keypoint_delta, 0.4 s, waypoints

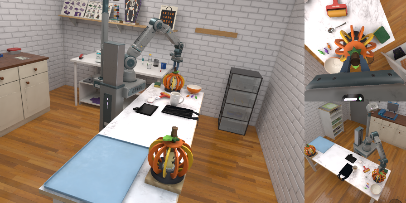R 288 504 2141, 1 100 0, -70 0 71, 26. Base. Camera 738, 4 38 92, 99 -11 0

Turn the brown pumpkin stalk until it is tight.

R501500499478500517519500483 B500500500
